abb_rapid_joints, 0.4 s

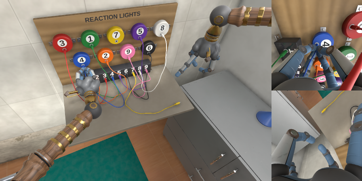R joints 59 108 -102 103 105 -75 31, 673 -373 233, 0 0 -100, 99 17 0, 20, tips 0 -20 163, 143 0 161, 0 20 163, -146 0 158. L joints 52 56 -102 95 -42 -49 -35, 912 203 159, 100 -1 0, 1 71 71, 0, tips 0 9 180, 13 0 181, 0 -10 181, -8 0 179. Torso joints 393. Base. Camera 170 184 821, 60 -24 -77, -34 -94 4
T_ROB_R: MoveAbsJ [58.6,107.7,-102.3,102.7,104.8,-74.9,30.6], vmax, fine, tool0;
T_ROB_R: g_MoveTo 20.1;
T_ROB_R: Set_thumb [0.0,-19.7,162.6];
T_ROB_R: Set_index [142.5,0.1,160.7];
T_ROB_R: Set_middle [-0.2,20.0,162.8];
T_ROB_R: Set_ring [-145.6,0.1,157.9];
T_ROB_L: MoveAbsJ [51.8,55.9,-102.3,95.0,-41.7,-49.3,-34.7], vmax, fine, tool0;
T_ROB_L: g_MoveTo 0.0;
T_ROB_L: Set_thumb [0.0,9.4,179.6];
T_ROB_L: Set_index [13.0,0.0,180.7];
T_ROB_L: Set_middle [0.0,-10.2,180.8];
T_ROB_L: Set_ring [-8.0,-0.4,179.0];
Set_torso [393.2];
Set_base [0.0,0.0,0.0];

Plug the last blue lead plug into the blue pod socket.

T_ROB_R: MoveAbsJ [58.4,107.6,-102.4,102.4,104.8,-74.9,30.5], vmax, fine, tool0;
T_ROB_R: g_MoveTo 19.7;
T_ROB_R: Set_index [146.8,0.1,156.5];
T_ROB_R: Set_middle [-0.1,20.1,162.8];
T_ROB_R: Set_ring [-145.8,0.1,157.8];
T_ROB_L: MoveAbsJ [50.3,56.3,-101.0,92.6,-41.4,-48.2,-34.1], vmax, fine, tool0;
T_ROB_L: Set_thumb [0.0,-1.2,173.7];
T_ROB_L: Set_index [-3.2,0.2,171.2];
T_ROB_L: Set_middle [0.4,6.7,171.4];
T_ROB_L: Set_ring [5.3,-0.3,170.7];
Set_base [0.1,0.0,0.0];
